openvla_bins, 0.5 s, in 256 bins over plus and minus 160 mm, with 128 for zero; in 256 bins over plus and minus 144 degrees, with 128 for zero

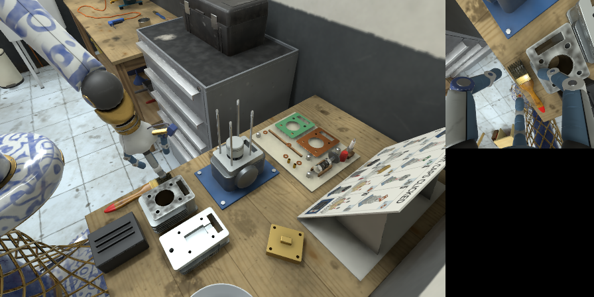R -182 38 663, 20 60 77, -47 75 -46, 69, tips 0 -43 147, 37 22 147, -36 21 147. Base. Camera 622, -4 -68 -73

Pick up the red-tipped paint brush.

129 135 150 134 144 146 125 128 128 128 128 128 128 128 128 128 128 128 128
